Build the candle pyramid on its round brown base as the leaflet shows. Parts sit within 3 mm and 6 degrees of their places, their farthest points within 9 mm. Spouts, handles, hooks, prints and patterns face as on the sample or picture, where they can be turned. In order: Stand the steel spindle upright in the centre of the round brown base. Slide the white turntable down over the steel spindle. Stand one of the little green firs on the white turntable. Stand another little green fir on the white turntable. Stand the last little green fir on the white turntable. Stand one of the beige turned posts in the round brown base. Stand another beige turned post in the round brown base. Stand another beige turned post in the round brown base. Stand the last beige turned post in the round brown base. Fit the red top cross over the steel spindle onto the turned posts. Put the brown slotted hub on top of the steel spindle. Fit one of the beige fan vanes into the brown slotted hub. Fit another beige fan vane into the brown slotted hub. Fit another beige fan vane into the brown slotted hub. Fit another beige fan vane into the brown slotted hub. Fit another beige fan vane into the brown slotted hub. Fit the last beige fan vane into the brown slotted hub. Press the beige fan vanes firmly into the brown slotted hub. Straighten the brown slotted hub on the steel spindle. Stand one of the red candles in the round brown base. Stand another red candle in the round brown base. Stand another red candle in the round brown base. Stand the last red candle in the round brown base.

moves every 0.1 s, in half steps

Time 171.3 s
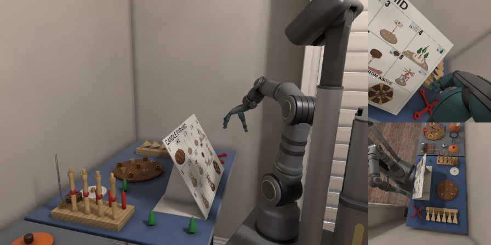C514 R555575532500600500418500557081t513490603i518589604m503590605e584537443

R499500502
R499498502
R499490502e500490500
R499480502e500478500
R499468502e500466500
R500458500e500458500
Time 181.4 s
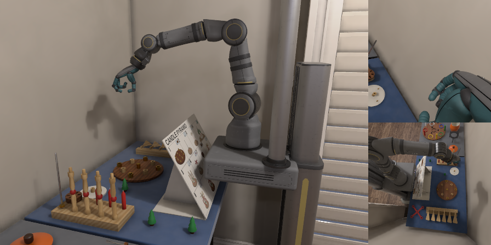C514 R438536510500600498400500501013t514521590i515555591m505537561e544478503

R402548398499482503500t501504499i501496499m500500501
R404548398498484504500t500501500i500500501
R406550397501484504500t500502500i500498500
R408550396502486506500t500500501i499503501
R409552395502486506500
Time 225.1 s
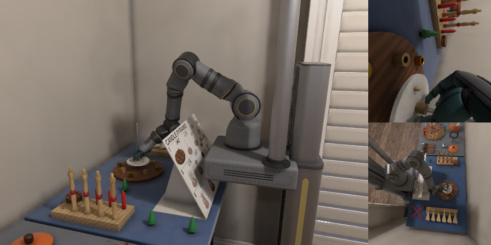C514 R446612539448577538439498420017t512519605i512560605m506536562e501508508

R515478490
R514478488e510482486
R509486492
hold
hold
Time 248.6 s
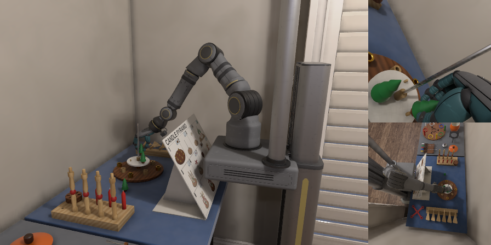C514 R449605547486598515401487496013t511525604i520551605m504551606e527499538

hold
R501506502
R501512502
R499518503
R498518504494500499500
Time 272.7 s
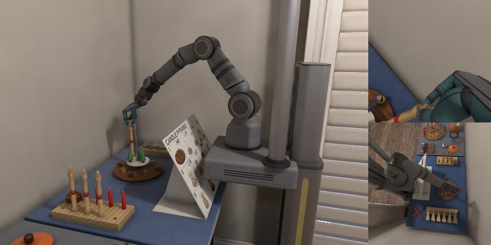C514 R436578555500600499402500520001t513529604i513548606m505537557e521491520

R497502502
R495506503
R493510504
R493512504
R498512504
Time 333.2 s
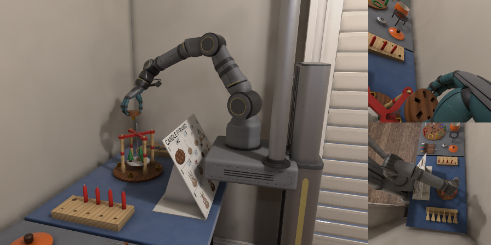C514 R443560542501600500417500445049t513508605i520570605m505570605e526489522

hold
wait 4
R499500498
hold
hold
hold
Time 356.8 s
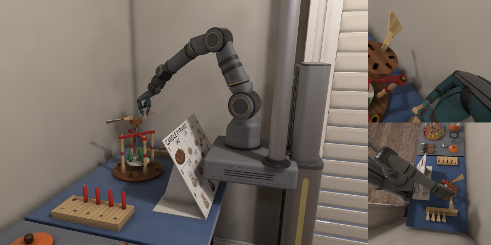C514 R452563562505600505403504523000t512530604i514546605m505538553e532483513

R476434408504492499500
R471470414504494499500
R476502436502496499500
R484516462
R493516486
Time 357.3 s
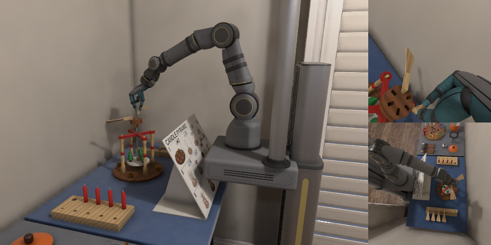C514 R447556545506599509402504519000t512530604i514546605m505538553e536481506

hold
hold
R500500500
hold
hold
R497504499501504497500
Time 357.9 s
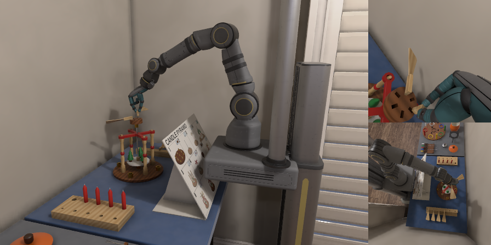C514 R447558544506599508402504519000t512530604i514546605m505538553e536481506

R494508499502510496500
R494510499505510497500
R496510501503508498500
R498512501
R498512501
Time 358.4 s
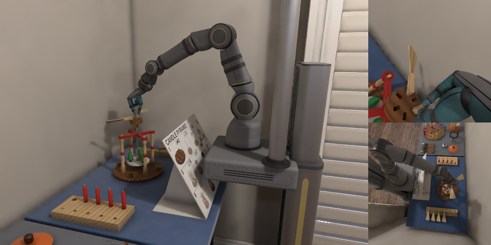C514 R446560544508599510403506525000t512530604i514546605m505538553e534481505

hold
R501504502
R501502502t502507498
hold
hold
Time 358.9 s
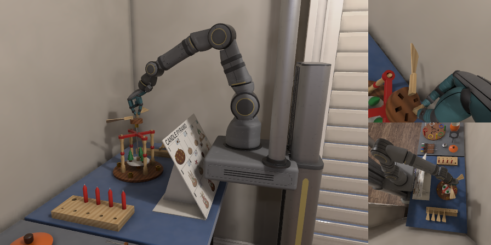C514 R446561544508599510403506525000t513530604i514546605m505538553e533481506

R501502502494500506500t502511496i502489496
R505502504491500511500t502512496
R506502506488500515500i502488496
R503504505492500513500t502512496i502488495
R502510503494500509500
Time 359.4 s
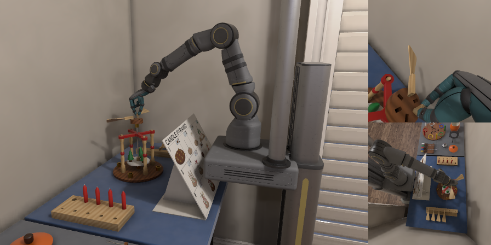C514 R447561544500600504403499525000t513531604i514546605m505538553e535481507

R499516503
R501520502
R500522500
hold
hold
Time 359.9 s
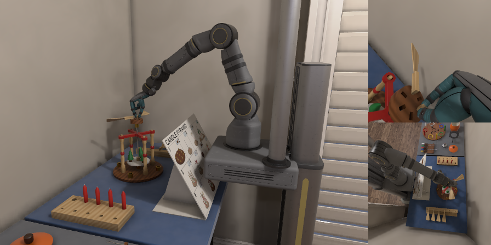C514 R447564545499600503403498525000t513531604i514546605m505538553e535481508

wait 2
R500502500t501506498i501494498
R501500502t500499500i500499500
Ri500501500
R498500501t500499500i500502500
Rt500498500i500502500
Rt500497500i499503500
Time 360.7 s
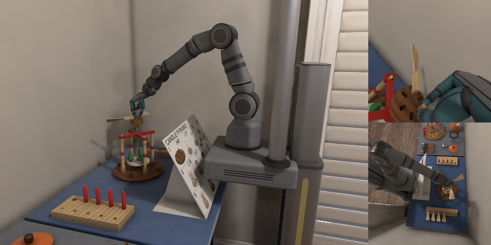C514 R447564544499600503403498525002t512529604i514548605m505538553e535481508

hold
Ri499503500m500500502
Ri500503500m500499506
R501496502t501499500i500503500m500499504
R501480502t501497500i500504500m500498504
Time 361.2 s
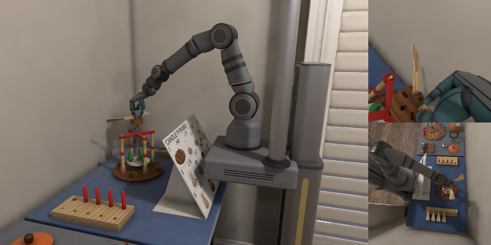C514 R447564544499600503403498525006t512526604i513553605m506537557e535481508

R502460503t500497500m500499503
R507442517503502501500m500499503
R519440538506504498500
R534456576511508495500m500500502
R549484604514512493500
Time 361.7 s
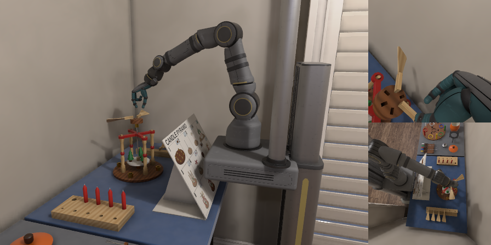C514 R450553551500600506404498527010t513523604i513555605m506535560e539480507

R556522619518514490500m500501501
R554556616521516488500m500501501
R545590602519514489500
R537610586517508493500
R529626572512500497500
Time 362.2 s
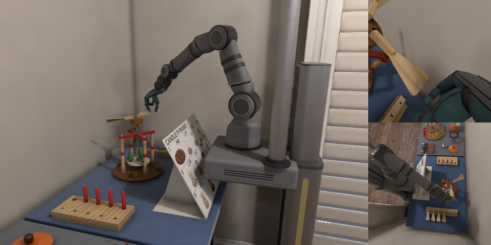C514 R461566576508598520407501536010t513523604i513556605m506536562e534483513

R524636561508496497500
R519642550503490498500
R514642542501488502500
R508632533499488503500
R505616525499492506500
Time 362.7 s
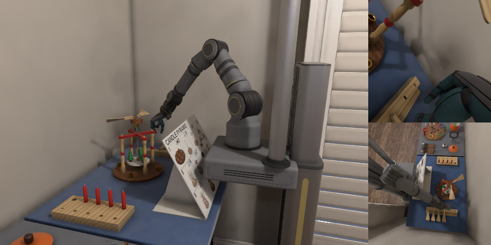C514 R466598587508597523405501530010t513523604i513556605m506536562e531496538

R501586516499494503500
R501558512
R499530506
hold
hold
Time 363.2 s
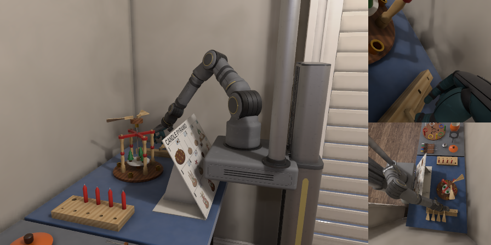C514 R466611590507597523404500528010t513523604i513556605m506536562e532505548

hold
R501516502
R503534505
R504542507
R503536508
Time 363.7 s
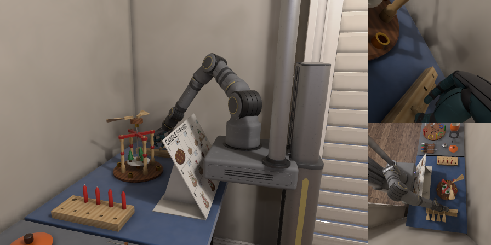C514 R466617591507597523404500528010t513523604i513556605m506536562e532509550

R502522503
R501510502
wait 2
Rt500502500i500497500
Rt500504500i500495500
Ri500495500
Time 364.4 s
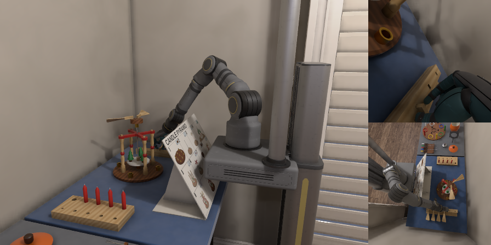C514 R466619591506597523404500528008t513525604i513553606m506536562e532511552

Rt500503501i500494500
Rt500503500i501494500
Rt500504500i501494500
Rt500505500i501494500
Ri500499499
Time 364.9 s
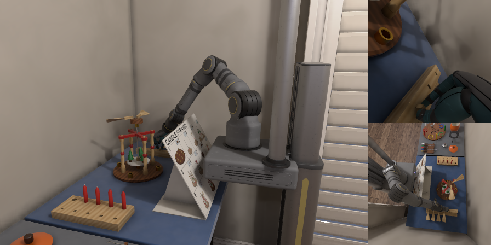C514 R466618591506597523404500528000t513529605i514547606m506536562e532511552

Rt500502499i501494498
Rt500506497i501490496m500500498
Rt501508497i502490496m500500497
Rt501510496i501493497
Rt501510497i501495498m500500497
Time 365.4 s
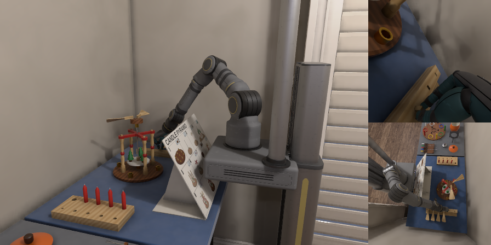C514 R466619591506597523404500528000t513527605i514543605m506536559e532511552

Rm500500497
hold
hold
R500480500i501496498m500500497
R497458499
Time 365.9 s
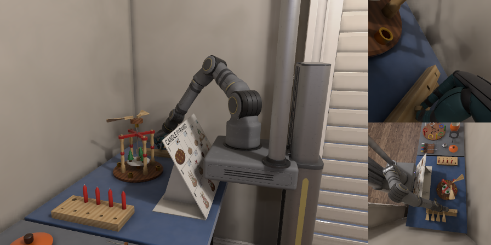C514 R467618591506597523404500528000t513527605i514543605m506537556e532511551

R496432498
R496414493500498500500
R492390488499490498500i500496498m500501499
R489372481497478499500
R484364472497464499500
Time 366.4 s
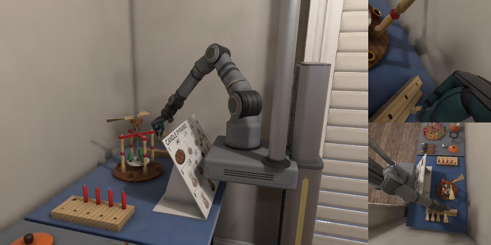C514 R465597589505597523402500522000t512527605i514543605m506537553e535497542

R483364468497454499500e549452462
R480366460497446499500e542462466
R476366454498440501500e533470470
R471374443498436501500
R466382431499436503500
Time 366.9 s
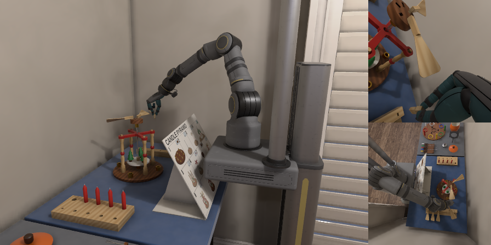C514 R460567579496597523402500481000t512527605i514543605m506538553e544488534

R460398416501436504500
R453416402502438506500
R448448388502442506500
R445480383501448504500t503510497m500500499
R449514392501456504500
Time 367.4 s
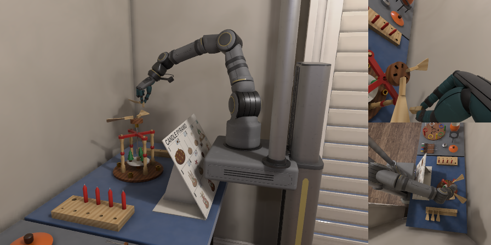C514 R449550557482597519421498438000t512527605i514543605m506538553e543486530

R456538409499466503500
R471544440499476503500
R484536465501486502500
R494520487
R498508497500498500500
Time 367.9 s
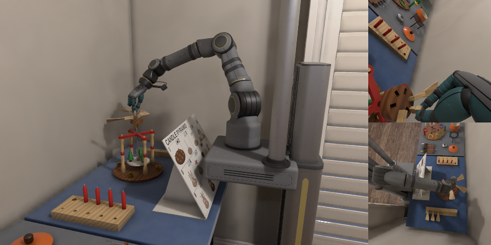C514 R443558543478596516434497425000t513527605i514543605m506537552e539489533

R500502500
hold
hold
R496504501501500497500
R493510500502502496500
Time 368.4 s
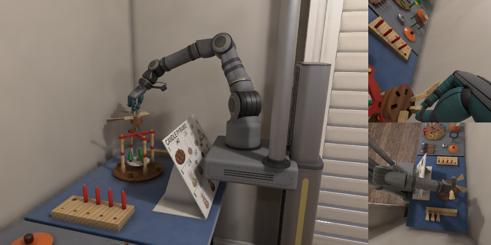C514 R442558543479596516434498425000t514527604i514543605m506537552e539489533

R493516500
R496516501
hold
R501504502
hold
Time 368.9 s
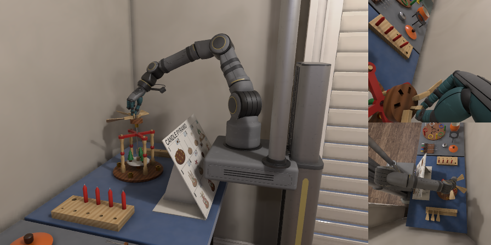C514 R442561543479596517433499426000t514528604i514543605m506537552e537490534

R500502500
hold
R500502500502500499500t501513496i501494497
R500502500504498499500t501516495i501492496
R499504498509496499500i502491496
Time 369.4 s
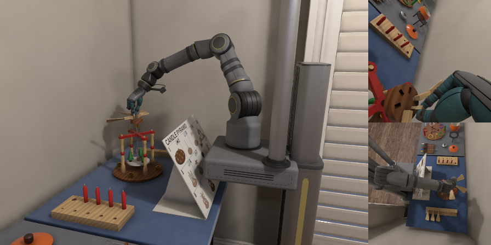C514 R442561543480596518434500425000t513528604i514544605m506537552e537490534

R499510498t502515495i502491496
R499516498i502491496
R500520500i501491496
R501520502i501491496
R501516502i501491496
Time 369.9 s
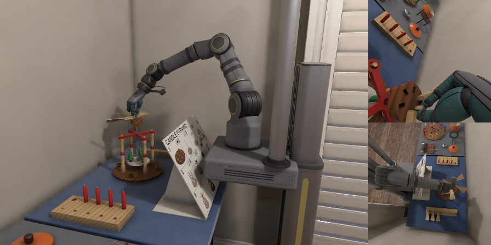C514 R442563542480596521435502424000t512529604i514543605m506537552e537490533

hold
hold
hold
R498504501t502507498i501495499
R498500501t500499500i500501500
hold
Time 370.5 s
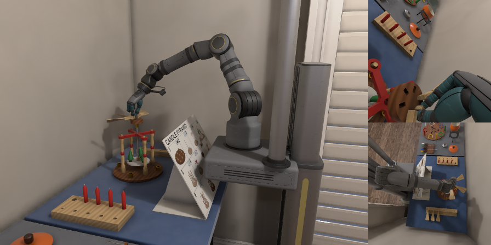C514 R442564542480596521435502424001t513527605i514543606m506537552e537490534

Rt500499500i500502501
Rt500499500i499503501
Rt500498500i499505501
Rt500495500i498514501m500499504
Ri499512498m500500505
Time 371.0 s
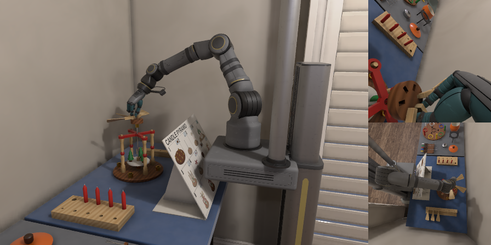C514 R442564543480596520435502424008t512523605i513549607m506537554e537490534

Rt500498500i499510498m500500505
Ri500504497m500500502
Ri500503498m500498504
Rt501500500i500499500m500499503
Rm500499503
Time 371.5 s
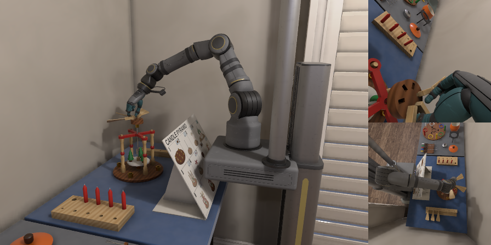C514 R442564543480596520435502424011t512522605i513555604m506536560e537490534

Ri500498501
Ri500498501m500500502
hold
Rm499501501
R502496499t500497500i500501500
R505480497i500502500
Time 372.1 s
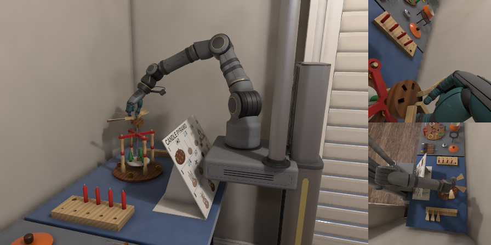C514 R442563542480596520435502424011t513521605i513554605m505536562e537490534

R513462494500502500500
R530450501497508499500t500499500
R552454516496516498500t500502500
R572482543495528496500t500503500
R584514566491538494500t500503500
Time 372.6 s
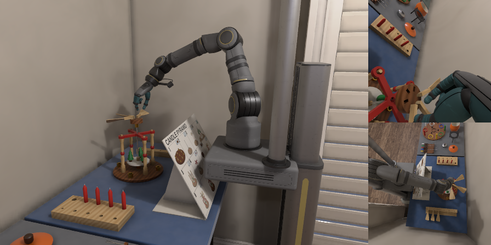C514 R452556546483596521426502433012t513522605i513555605m505536562e544484527

R582550585488548493500
R576574594486556493500
R566592593486562493500
R560602592484566494500
R551608589483566497500
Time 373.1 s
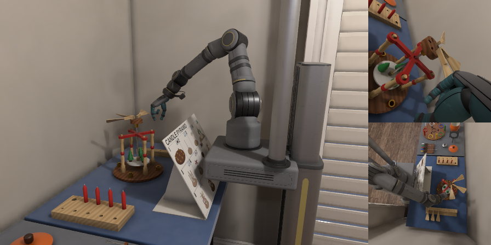C514 R469574567496599513404500473011t513523605i513555605m505536562e549485530

R547612587483566497500
R542618583484562498500
R537620579487558499500
R530616569488550501500
R523606555491540501500
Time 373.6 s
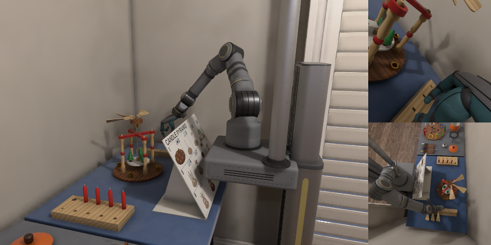C514 R478601584500600501402500519011t513523605i513555605m505536562e549498546

R515582536496526501500
R506556520498516501500
R501528509
R499510503
hold
